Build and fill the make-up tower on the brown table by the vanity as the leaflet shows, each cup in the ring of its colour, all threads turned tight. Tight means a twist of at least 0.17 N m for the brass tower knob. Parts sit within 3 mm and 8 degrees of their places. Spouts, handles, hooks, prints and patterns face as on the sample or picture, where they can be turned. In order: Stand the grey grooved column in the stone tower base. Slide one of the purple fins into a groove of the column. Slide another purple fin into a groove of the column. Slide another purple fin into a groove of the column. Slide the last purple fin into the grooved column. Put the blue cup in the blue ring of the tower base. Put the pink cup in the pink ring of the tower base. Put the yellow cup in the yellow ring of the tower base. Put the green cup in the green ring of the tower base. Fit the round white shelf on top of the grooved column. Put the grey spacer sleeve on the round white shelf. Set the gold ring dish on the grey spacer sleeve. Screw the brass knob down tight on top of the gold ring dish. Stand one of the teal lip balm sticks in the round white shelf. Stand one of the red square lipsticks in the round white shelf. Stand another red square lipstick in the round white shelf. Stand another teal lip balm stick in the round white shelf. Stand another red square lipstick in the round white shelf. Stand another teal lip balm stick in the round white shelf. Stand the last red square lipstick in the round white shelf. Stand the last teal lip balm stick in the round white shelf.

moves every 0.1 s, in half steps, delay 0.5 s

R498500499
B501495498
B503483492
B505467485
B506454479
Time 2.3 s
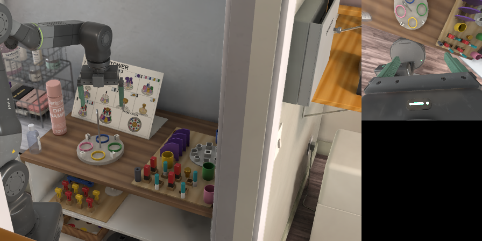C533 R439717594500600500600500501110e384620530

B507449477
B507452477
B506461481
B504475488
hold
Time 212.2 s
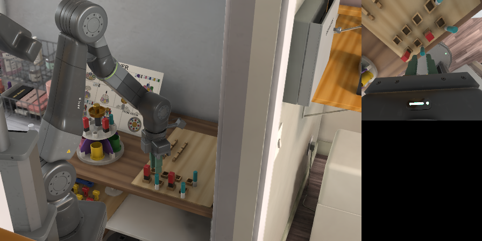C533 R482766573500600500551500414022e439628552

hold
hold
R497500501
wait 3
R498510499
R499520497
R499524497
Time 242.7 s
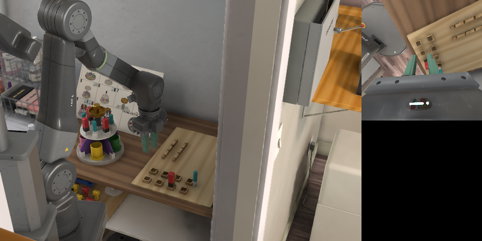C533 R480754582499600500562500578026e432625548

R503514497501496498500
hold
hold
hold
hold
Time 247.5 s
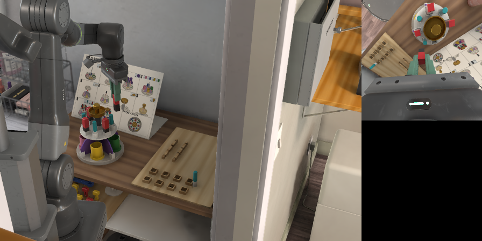C533 R444730628500600499445501583016e415624553

R501504498
hold
hold
hold
hold
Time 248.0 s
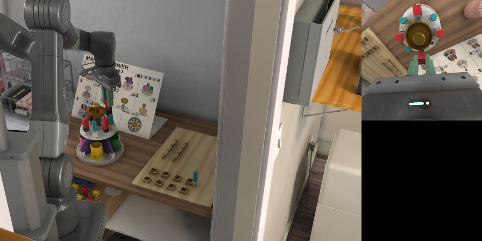C533 R437741635500600500434500575016e413628564

hold
R501498496
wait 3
R499508497
R499516497
R498516499
R498512499499500502500
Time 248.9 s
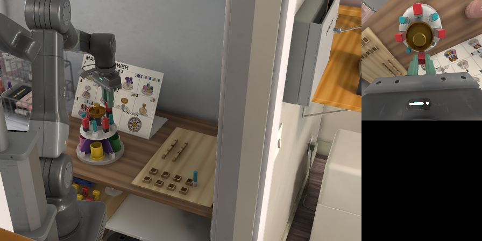C533 R437742635500600500434500575016e414628564

R501514498
R501516498500500500500
R499516497
R499512497
hold
R501500498
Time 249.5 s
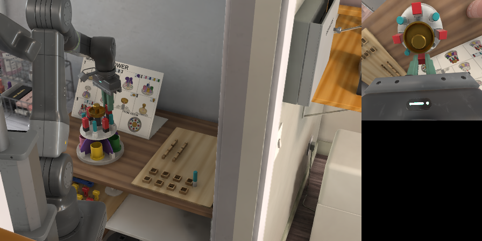C533 R437746635499600500434500575016e414630567

hold
hold
R501500498500500500510
R501500498500500500506
hold
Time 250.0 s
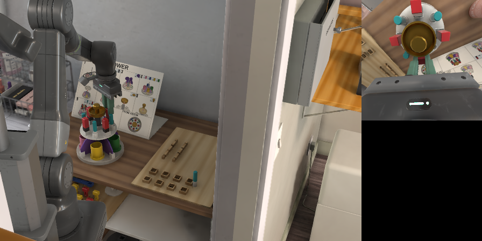C533 R437749635499600500434500575016e414630569

hold
hold
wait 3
R498486499
R501472498
R504462495
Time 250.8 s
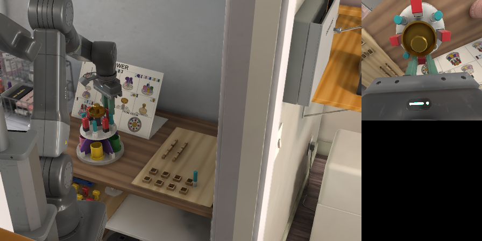C533 R437749635499600499434500575022e414630569

R512458489500502500500
R532462473500506500500
R553474455500510500500
R569488446500512500500
R578502440500514500500
R580512439501514498500
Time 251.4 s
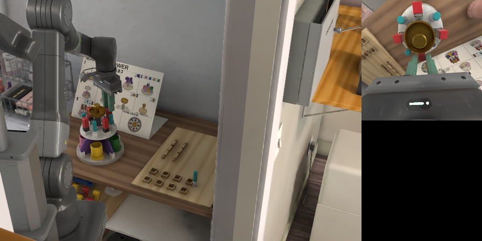C533 R438743634499600499434500575022e414628564

R579518436501512498500
R578520438498512499500
R578522440498514499500
R578526440501514498500
R576528439501514498500
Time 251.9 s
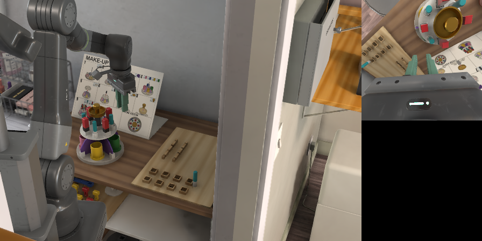C533 R453739623499600500441499581022e419626557

R576528439499514497500
R578530440499512497500
R575532441500512500500
R575532441500514500500
R575534441499514497500
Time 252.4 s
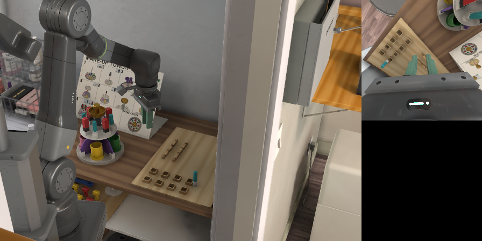C533 R475745606499600500452499588022e428626554

R572538444499512497500
R564542450501510498500
R552542459501510498500
R532536473
R515528486498502499500
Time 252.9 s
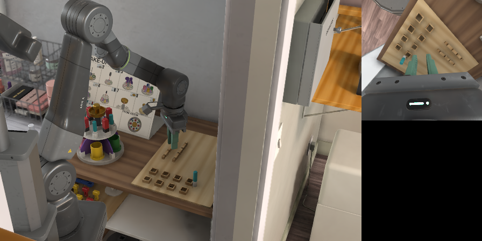C533 R497754590499600500464499593022e441630555

R504514495
hold
R498498499
hold
hold
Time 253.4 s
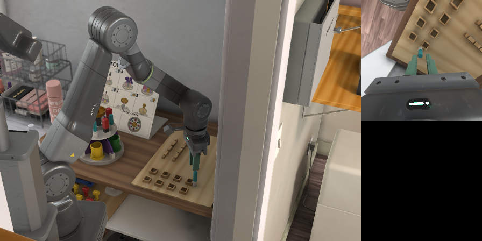C533 R513766577500600500473500596022e457637557

hold
hold
R496500501
hold
R498498499
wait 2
R498510499
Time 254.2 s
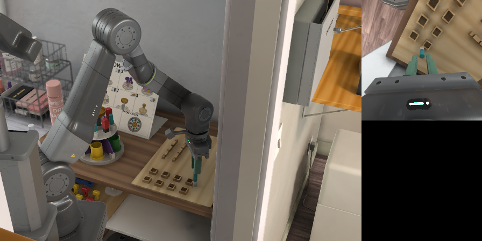C533 R514767577500600500473500596022e458637557

R498522499
R498526499
R498522499
R498512499
R498504499
hold
R498498499500500500488
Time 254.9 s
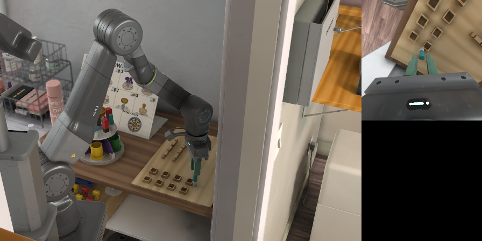C533 R513770577500600500473500596022e459639558

hold
hold
hold
hold
hold
hold
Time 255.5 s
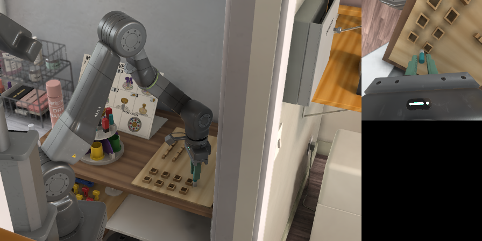C533 R513773577500600500473500596022e461640559

hold
R498488499
R498474499
R490458505500498500500
R479448512500494500500
R461442527500488500500
R443442542500482500500
R430448550500476500500
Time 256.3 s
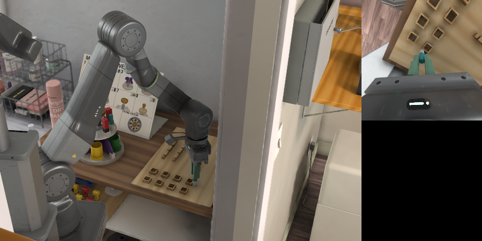C533 R513771577500600500473500596013e459639558

R425456553502474501500
R424458554502474501500
R424458554500476500500
R422458554499476502500
R422458554501474503500
